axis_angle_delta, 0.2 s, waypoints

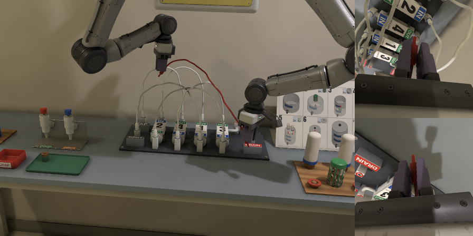R 2 -172 136, 4 6 -100, -84 54 0, 13. L 256 178 304, -2 8 -100, 94 34 1, 13. Base. Camera -1172 -33 678, 92 9 -38, 11 -99 2

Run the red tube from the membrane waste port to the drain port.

right position: 0.6 -1.6 -0.1; rotation: 0.62 -0.49 -0.61 15.8; gripper: 0.0
left position: 4.0 -9.1 1.8; rotation: -0.36 -0.15 0.92 13.3; gripper: 0.0
base: 0.0 0.0 0.0
